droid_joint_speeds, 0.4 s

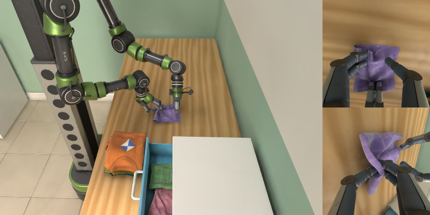R joints -31 -14 100 0 -87 31, 409 -76 812, 63 0 -78, 78 0 63, 0, tips 0 -4 141, 12 8 145, -12 9 145. L joints -28 17 69 37 -70 109, 511 -72 829, 0 1 -100, 0 -100 -1, 38, tips 0 28 146, 12 -27 147, -12 -27 146. Torso joints 723. Base. Camera 470 -1089 1765, -3 74 -67, 100 3 -1

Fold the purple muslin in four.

[0.00, 0.00, 0.00, 0.00, 0.00, 0.00, 1.00, 0.000, 0.000, 0.000, 0.000, 0.000, 0.000, 0.000, 0.000, 0.000, 0.00, 0.05, -0.26, 0.06, 0.17, -0.14, 0.70, 0.000, 0.000, 0.000, 0.000, 0.000, 0.000, 0.000, 0.000, 0.000, 0.000, 0.000, 0.000, 0.000]
